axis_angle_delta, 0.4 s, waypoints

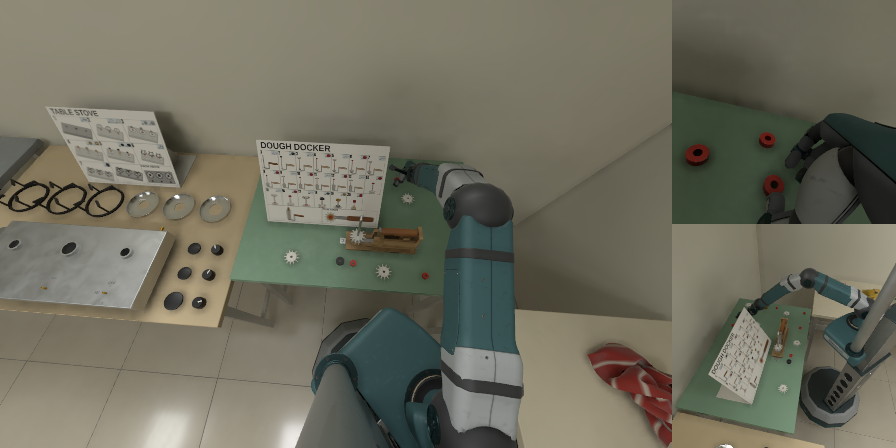R 578 518 15, -11 31 -95, 94 33 0, 19, tips 17 23 106, 17 71 108, 6 44 74. Base. Head 50 62. Camera -18 222 763, 30 36 -88, 76 -65 0

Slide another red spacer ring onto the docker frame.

position: 0.1 0.7 -1.9; rotation: 0.11 -0.31 0.94 0.3; gripper: 1.9; thumb: 0.0 0.0 0.0; index: 0.0 0.0 0.0; middle: 0.0 0.0 0.0
base: 0.0 0.0 0.0
